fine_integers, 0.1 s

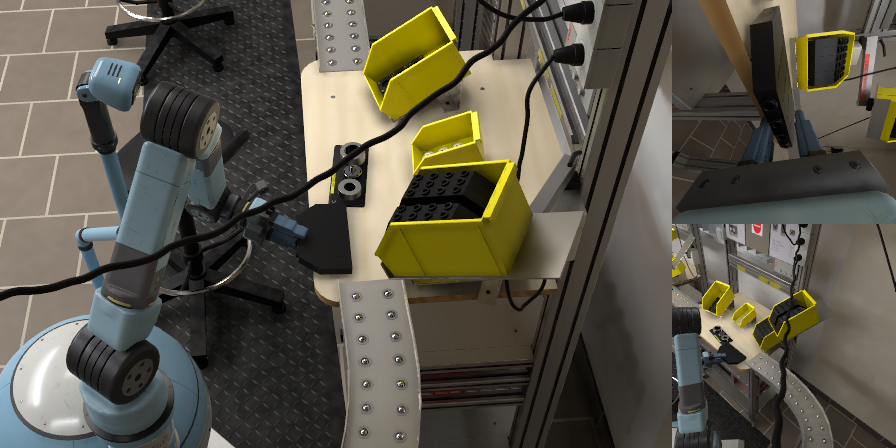R 219 466 23, 92 34 -19, 15 15 98, 31. Camera 1177 -471 1579, -44 49 -75, 75 66 -1
21885,46632,2320,10533,16544,12854,3146

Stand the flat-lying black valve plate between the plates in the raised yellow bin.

21914,46647,3338,10451,16596,12904,43
